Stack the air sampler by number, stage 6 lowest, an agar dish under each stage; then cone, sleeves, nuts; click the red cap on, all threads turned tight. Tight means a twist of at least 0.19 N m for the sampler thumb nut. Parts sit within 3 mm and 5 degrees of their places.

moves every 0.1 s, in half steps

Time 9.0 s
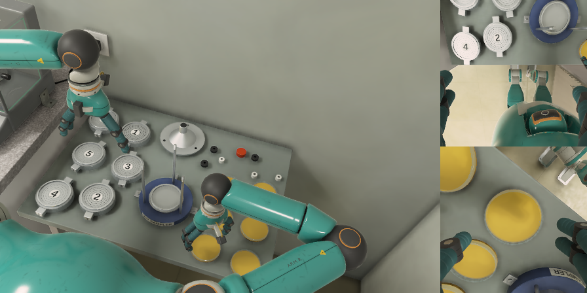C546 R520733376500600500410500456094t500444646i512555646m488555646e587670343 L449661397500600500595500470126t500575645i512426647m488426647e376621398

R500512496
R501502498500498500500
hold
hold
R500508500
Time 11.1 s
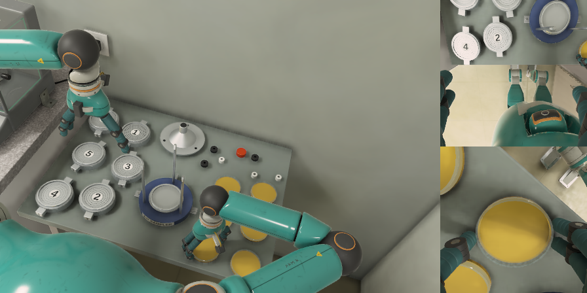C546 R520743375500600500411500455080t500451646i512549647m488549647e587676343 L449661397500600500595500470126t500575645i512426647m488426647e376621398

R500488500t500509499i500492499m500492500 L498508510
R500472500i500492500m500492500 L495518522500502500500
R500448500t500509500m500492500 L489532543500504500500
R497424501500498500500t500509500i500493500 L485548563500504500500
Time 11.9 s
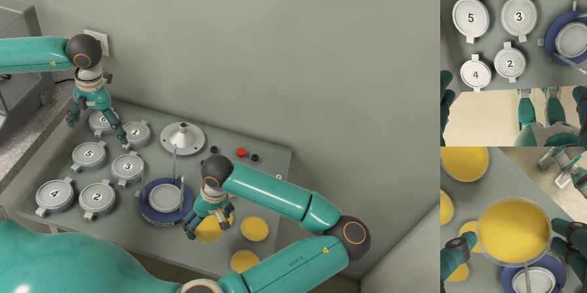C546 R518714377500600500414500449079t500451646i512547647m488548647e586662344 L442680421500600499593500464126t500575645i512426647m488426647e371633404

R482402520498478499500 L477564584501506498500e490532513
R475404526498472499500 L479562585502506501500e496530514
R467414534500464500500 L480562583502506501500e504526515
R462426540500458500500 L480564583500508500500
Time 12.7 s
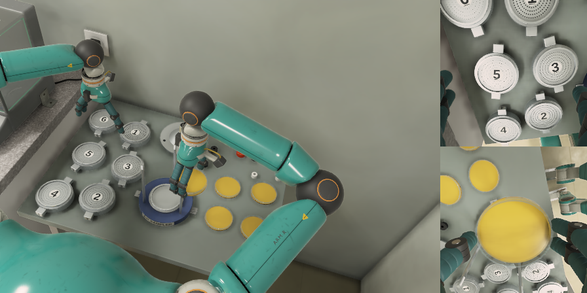C546 R504686393500600499457500410079t500451646i512547647m488548647e569647360 L433708458500600499589500455126t500575645i512426647m488426647e373647411

R460496546500452500500e457494538 L480564583502506501500
R460504546500452500500e458498536 L480564583501506498500
R458508545502450501500e459488528 L479562585501506498500
R458512545502452501500 L480562583502506501500
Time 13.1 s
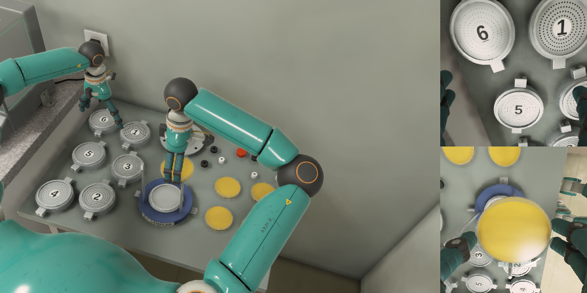C546 R494687403500600500492500400079t500451646i512547647m488548647e560645368 L428721476500600499587499451126t500575645i512426647m488426647e380655417

R463514543500456500500 L483560578502506501500
R468514538500460500500 L483554571503506499500
R477510527500470500500 L487538553
R485506515500482500500 L494522532502502501500
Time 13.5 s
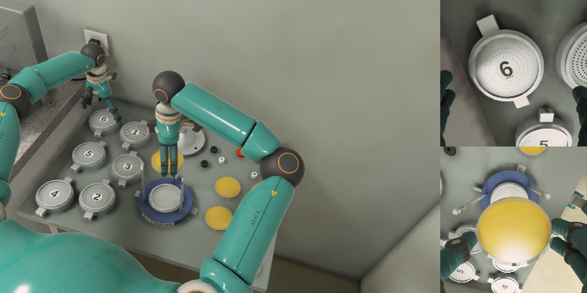C546 R488690410500600499518499402079t500451646i512547647m488548647e552647374 L424732489500600499585499448126t500575645i512426647m488426647e392665421

R493502506502492501500 L498510514
hold
hold
hold
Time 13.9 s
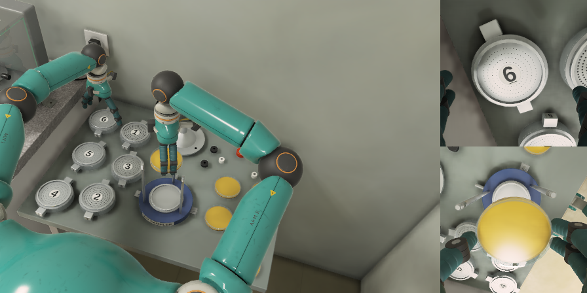C546 R488690410500600500520500402079t500451646i512547647m488548647e551648374 L424732490500600500585500448126t500575645i512426647m488426647e394667422

R499508506499500502500 L501502503t500496500i500504500m500504500
R500520511 L500506504t500495500i500505500m500505500
R500544509499500502500 L499514506t500495500i500505500m500505500
R498568504e512532503 L497520507t500496500i500504500m500504500
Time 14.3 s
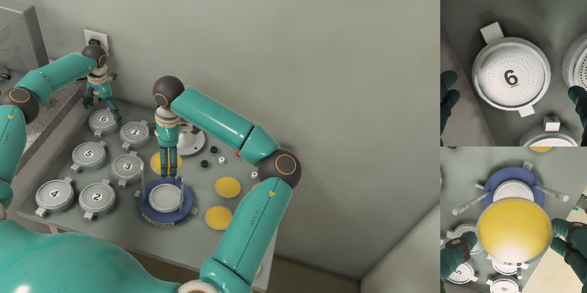C546 R488697412499600499520500402079t500451646i512547647m488548647e551651375 L424734491500600500585500448121t500570646i512432647m488432647e396668422

R500586500e514536502 L497524507500502500500t500496500i500503500m500503500
R500594500 L500526504t500498501i500502501m500502501
R500598500 L501524503t500499500i500501500m500501500
R500598500 L499522502t500499500i500502500m500502500
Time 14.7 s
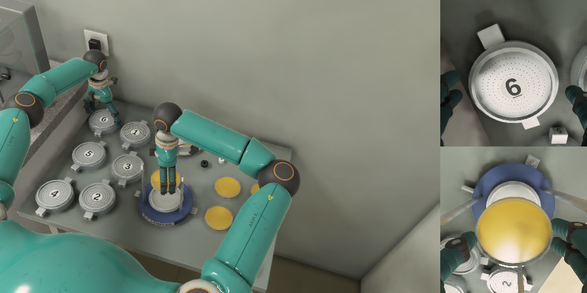C546 R487717412499600499520500402079t500451646i512547647m488548647e553660376 L424740492500600500585500447115t500567646i512434647m488434647e398671422

R500590500 L500520500t500496501i500504501m500504501
R500578500 L500518500t500499500i500499500m500499500
R500556500 L500514500t500501499i500499499m500499499
R500534500e503512499 L500510500
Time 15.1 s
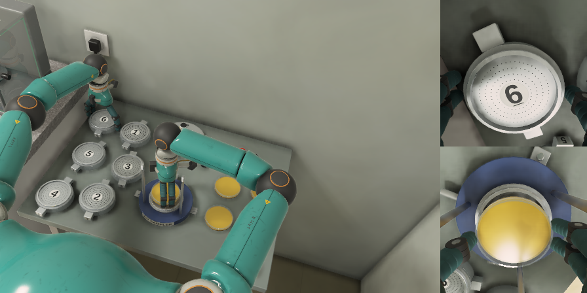C546 R487732412499600499520500402079t500451646i512547647m488548647e554670377 L424743492500600500585500447113t500566646i512435647m488435647e398674422

R500514500
hold
R500500500
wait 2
R502506501502502501500
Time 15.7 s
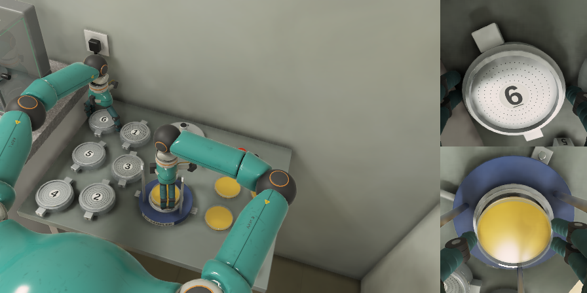C546 R487733412499600500520500402079t500451646i512547647m488548647e554670377 L424744492500600500585500447115t500566645i512435646m488435646e398674422

R504512502
R502516501
R500514500
R500508500
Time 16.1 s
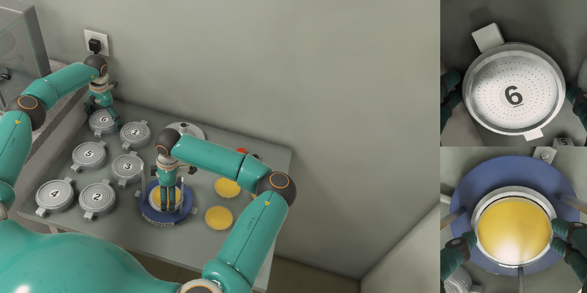C546 R488736412498600500519500402079t500451646i512547647m488548647e555672377 L424743492500600500585500447115t500566645i512435646m488435646e398674422

hold
R500502500
R500502500502500501500
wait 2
Rt500507500i500495500m500495500 Lt500495500i500505500m500505500
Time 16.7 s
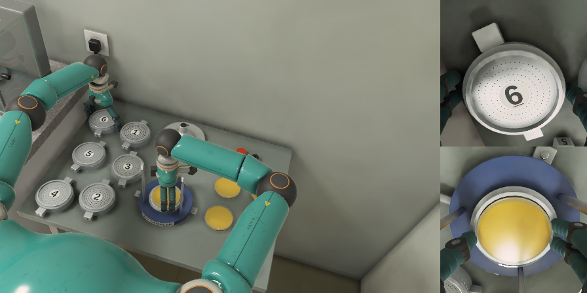C546 R488736412498600501519501402079t500451646i512547647m488548647e555672377 L424743492500600500585500447114t500566645i512435646m488435646e398674422

Rt500502500i500498500m500498500 Lt500487500i500513500m500513500
Rt500499500i500501500m500501500 Li500512500m500512500
Rt500498500i500502500m500502500 Lt500494500i500512500m500512500
Rt500497500i500503500m500503500 L500500500t500498502i500504501m500505501
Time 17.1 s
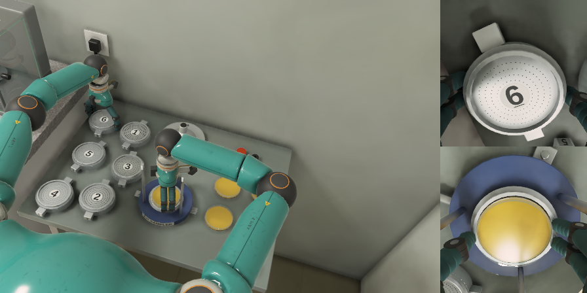C546 R488736412498600501519501402083t500449646i512549646m488549646e555672377 L424744492500600500585500447099t500561645i512445646m488444646e398674422

Rt500496500i500505500m500504500 Lt500483503i500513502m500514502
Rt500494500i500508500m500507500 Lt500467501i500522501m500522501
Rm500505500 Lt500463499i500525500m500526500
Ri500503500 Lt500462497i500529498m500529498
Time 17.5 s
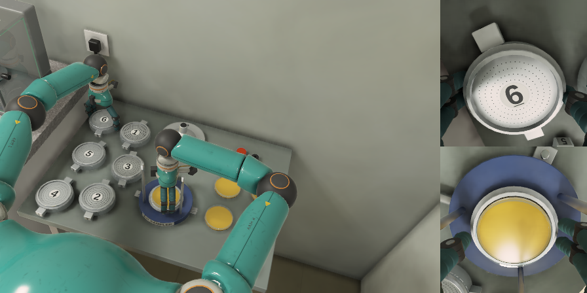C546 R488736412498600501519501402095t500443646i512556646m488555647e555672377 L424743492500600500585500447096t500558646i512445647m488445647e398674422

hold
Lm500530498
Lt500464497
R500498500 L500500500
R500486500 L500490500
R500470500 L500476500
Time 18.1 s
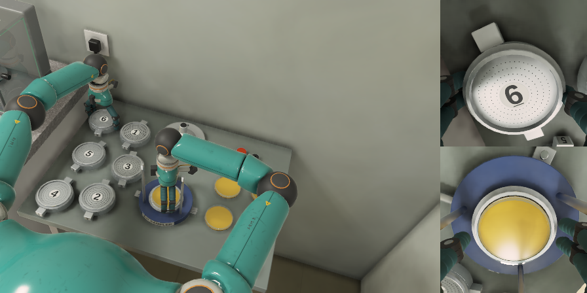C546 R488734412498600501519501402096t500443646i512556646m488556647e555672377 L423742492500600500585500447096t500558646i512445647m488445647e398674422

R500442500 L504452495502496501500
R500418500 L511436485500492500500
R500400500 L526430466500484500500
R501394498e494442495 L542438446500474500500
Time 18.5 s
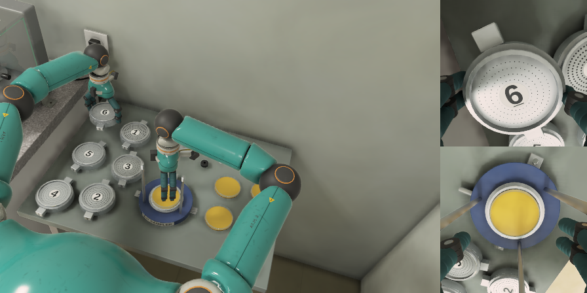C546 R488716412498600501519501402096t500443646i512556646m488556647e555663376 L428729487500600501589501455096t500558646i512445647m488445647e393665421

R501392498e493436492 L548446436500468500500
R501390498e489440491 L550450433498466499500e478452490
R506392501e490448493 L553452432498466499500
R515398505500504500500e492448488 L554448434498466499500e495472496
